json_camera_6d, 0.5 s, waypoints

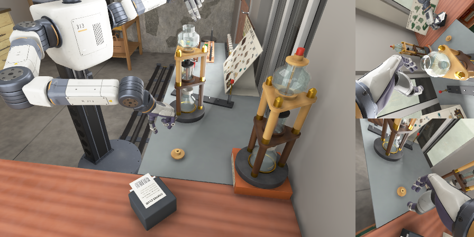R -58 33 803, 0 79 61, 80 -37 48, 39, tips 15 20 124, 23 74 125, 6 74 125, -10 40 66, -22 39 60. L 76 -444 940, 46 69 55, -4 -61 79, 51, tips 15 -13 124, 24 -79 126, 6 -79 125, -10 -40 66, -21 -39 59. Base. Camera 710, 0 -79 -61
{"right": {"position": [-0.058, 0.033, 0.803], "rotation": [-0.602, -0.491, 0.629, 0.798, -0.368, 0.476], "gripper": 0.039, "thumb": [0.015, 0.020, 0.124], "index": [0.023, 0.074, 0.125], "middle": [0.006, 0.074, 0.125], "ring": [-0.010, 0.040, 0.066], "little": [-0.022, 0.039, 0.060]}, "left": {"position": [0.076, -0.444, 0.940], "rotation": [-0.885, 0.391, 0.252, -0.043, -0.608, 0.793], "gripper": 0.051, "thumb": [0.015, -0.013, 0.124], "index": [0.024, -0.079, 0.126], "middle": [0.006, -0.079, 0.125], "ring": [-0.010, -0.040, 0.066], "little": [-0.021, -0.039, 0.059]}, "base": [0.000, 0.000, 0.000]}

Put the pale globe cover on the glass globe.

{"right": {"position": [-0.004, 0.093, 0.894], "rotation": [-0.601, -0.487, 0.633, 0.799, -0.370, 0.474], "gripper": 0.039, "thumb": [0.015, 0.020, 0.124], "index": [0.023, 0.074, 0.125], "middle": [0.006, 0.074, 0.125], "ring": [-0.010, 0.040, 0.066], "little": [-0.021, 0.040, 0.059]}, "left": {"position": [0.155, -0.480, 1.036], "rotation": [-0.965, 0.143, 0.219, 0.090, -0.606, 0.791], "gripper": 0.042, "thumb": [0.015, -0.018, 0.124], "index": [0.024, -0.076, 0.126], "middle": [0.006, -0.076, 0.125], "ring": [-0.010, -0.040, 0.066], "little": [-0.021, -0.039, 0.060]}, "base": [0.000, 0.000, 0.000]}
